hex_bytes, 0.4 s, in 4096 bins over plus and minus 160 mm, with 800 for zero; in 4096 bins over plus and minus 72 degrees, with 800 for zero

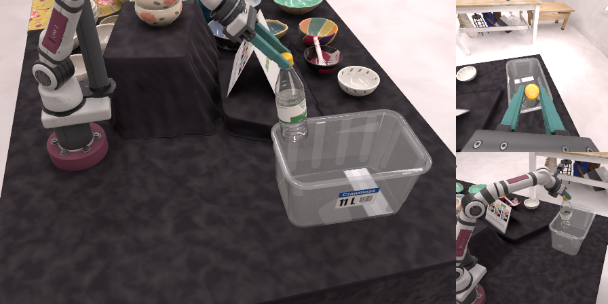R 109 525 824, 74 67 -9, -12 0 -99, 31. Camera 966, -1 69 72, 100 1 0

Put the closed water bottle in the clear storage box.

92878C94B7DE80A81CA98
